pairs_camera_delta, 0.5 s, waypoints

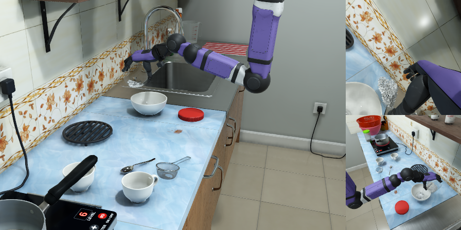R -152 -168 1591, -28 69 67, -91 -41 5, 93, tips 15 -11 121, 22 101 120, 3 95 124, -12 94 120, -28 94 103. Base. Camera 645, 2 -91 -40

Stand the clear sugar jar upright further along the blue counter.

position x=-46 y=+1 z=+3 rotation rx=-19.5 ry=-1.8 rz=+8.6 grip=-15 thumb thumb_x=-1 thumb_y=+23 thumb_z=+2 index index_x=-1 index_y=-12 index_z=+3 middle middle_x=+0 middle_y=-10 middle_z=+0 ring ring_x=+0 ring_y=-3 ring_z=+0 little little_x=+0 little_y=+0 little_z=+0
